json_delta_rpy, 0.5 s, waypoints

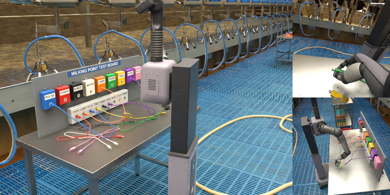R 112 -456 853, -38 -49 -78, -79 62 0, 3, tips 14 28 104, 13 50 105, 5 38 53, -8 36 47. Base. Camera -414 1398 1530, 33 -90 -30, -94 -35 0

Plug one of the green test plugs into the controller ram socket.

{"arm": {"position": {"x": -66.4, "y": -114.2, "z": 4.0}, "rotation": {"roll": -0.7, "pitch": -0.1, "yaw": 3.4}, "grip": 0.00, "thumb": {"thumb_x": 2.3, "thumb_y": 22.6, "thumb_z": -10.0}, "index": {"index_x": 4.6, "index_y": -21.8, "index_z": -10.7}, "middle": {"middle_x": 0.0, "middle_y": 0.1, "middle_z": 0.0}, "ring": {"ring_x": 0.0, "ring_y": 0.0, "ring_z": -0.1}}, "base": {"forward": 0.0, "left": -0.9, "turn_left": 0.0}}
